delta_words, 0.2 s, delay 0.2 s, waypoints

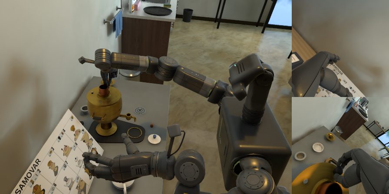R -167 634 956, 0 100 0, 9 0 100, 21, tips 15 29 124, 23 64 125, 6 65 125, -10 42 57, -22 42 51. L -78 457 383, -64 24 73, 75 1 66, 96, tips 15 12 123, 21 -106 124, 4 -106 125, -13 -107 122, -28 -104 102. Base. Camera 921, 4 60 80, 100 -6 0

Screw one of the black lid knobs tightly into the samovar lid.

R left 1 down 1 near 1 cw 6 open 2t499499500i500501500m500501500r500499500l501499500 L right 0 tipaway 0 B500500500
